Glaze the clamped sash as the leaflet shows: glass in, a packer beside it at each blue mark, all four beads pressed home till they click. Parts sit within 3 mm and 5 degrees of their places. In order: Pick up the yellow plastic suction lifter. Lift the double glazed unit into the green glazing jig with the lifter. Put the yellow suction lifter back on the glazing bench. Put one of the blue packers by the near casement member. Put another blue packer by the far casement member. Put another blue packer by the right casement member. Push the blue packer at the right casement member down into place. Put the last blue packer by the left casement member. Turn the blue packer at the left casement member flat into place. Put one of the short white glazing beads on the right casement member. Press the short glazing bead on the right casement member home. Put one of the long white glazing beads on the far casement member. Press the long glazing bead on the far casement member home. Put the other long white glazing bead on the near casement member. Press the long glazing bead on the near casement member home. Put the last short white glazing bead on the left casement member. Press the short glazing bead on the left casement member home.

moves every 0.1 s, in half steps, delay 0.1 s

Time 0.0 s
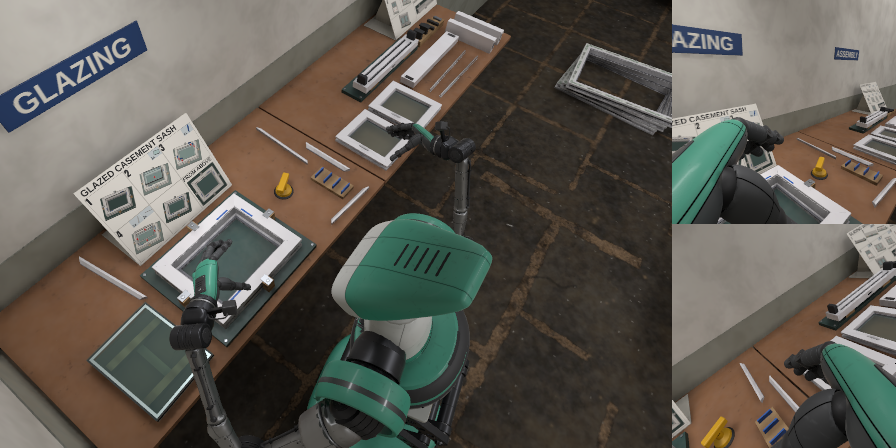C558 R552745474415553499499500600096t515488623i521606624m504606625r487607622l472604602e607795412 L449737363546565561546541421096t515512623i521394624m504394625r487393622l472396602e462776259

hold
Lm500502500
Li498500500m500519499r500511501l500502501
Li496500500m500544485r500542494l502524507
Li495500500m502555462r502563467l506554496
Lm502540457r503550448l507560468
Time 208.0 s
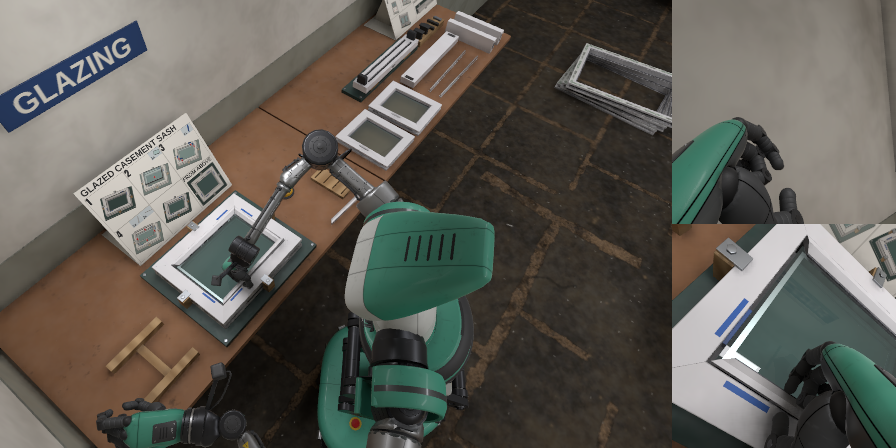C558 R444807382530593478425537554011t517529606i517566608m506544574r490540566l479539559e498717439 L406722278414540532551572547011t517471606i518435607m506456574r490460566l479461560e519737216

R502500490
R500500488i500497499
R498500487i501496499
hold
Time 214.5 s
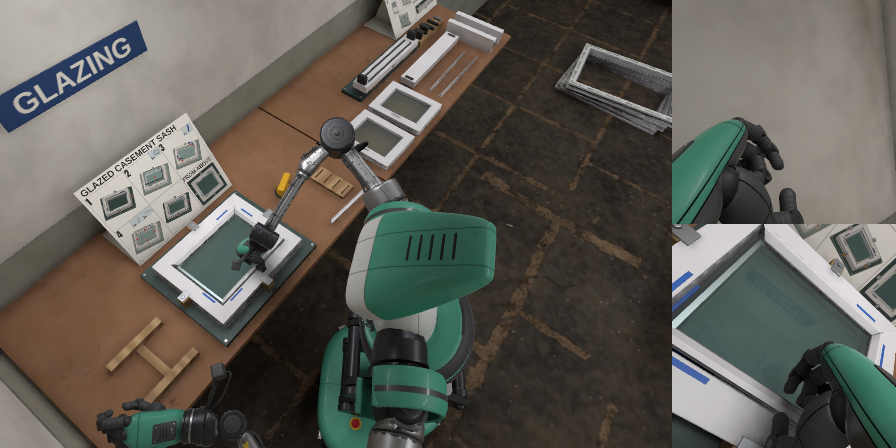C558 R451805395523596484423528557011t517529606i518565608m506544574r490540566l479539559e509717450 L406723278414540532551572547011t517471606i518435607m506456574r490460566l479461560e519736216

R502500500
R503500496
R503500493
R506502491
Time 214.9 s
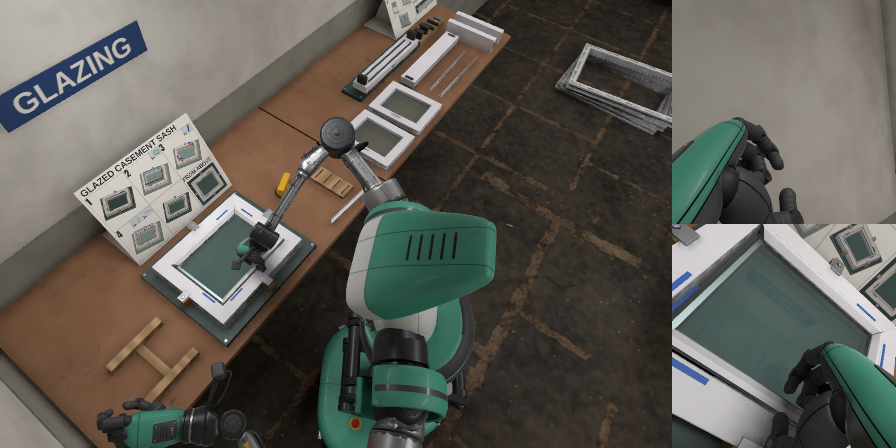C558 R452805395523596483423528557011t517529606i518565608m506544574r490540566l479539559e509717450 L406722278414540532551572547011t517471606i518435607m506456574r490460566l479461560e519736216

R506502491
R504500489
R502500488
R500502488
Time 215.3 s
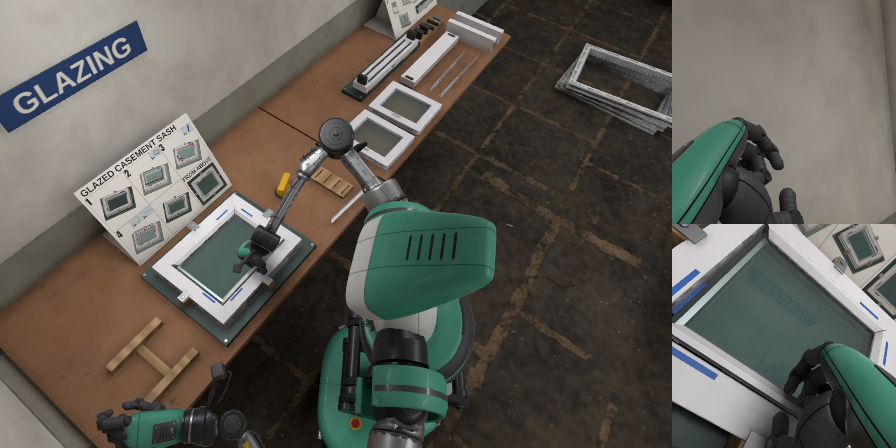C558 R453805393523596483423528557011t517529606i518565608m506544574r490540566l479539559e508717450 L406722278414540532551572547011t517471606i518435607m506456574r490460566l479461560e519736216

R500502490
R500502488
R498504487
R498504489
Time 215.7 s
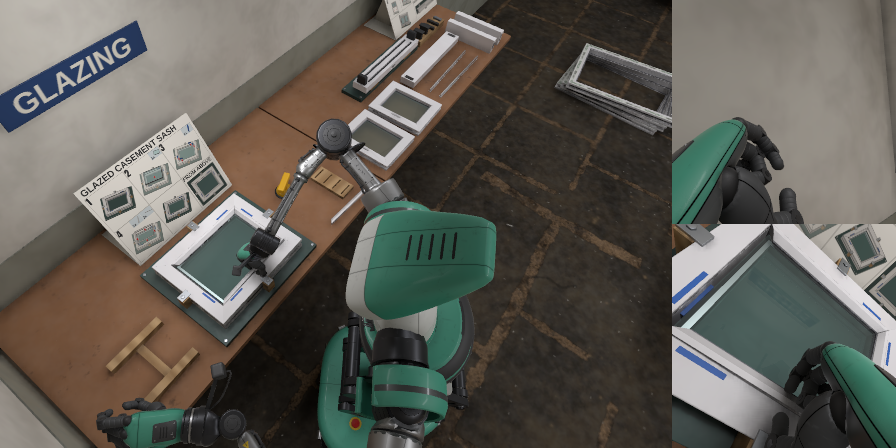C558 R452805391522596484423528557011t517529606i517566608m506544574r490540566l479539559e507716448 L406722279414540532551572547011t517471606i518435607m506456574r490460566l479461560e519736216

Ri500498500
hold
hold
Ri500497501
hold
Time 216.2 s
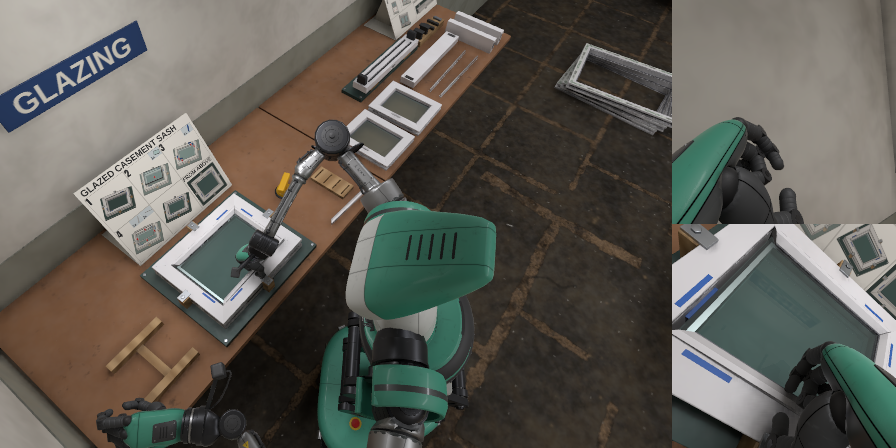C558 R451805390522596484423528557011t517528606i517566607m506544574r490540566l479539559e506716447 L406722279414540532551572547011t517471606i518435607m506456574r490460566l479461560e519736216

R502500500
R497494506
R500484522498496500500
R510476545498492498500
R526478564498484498500i500501499
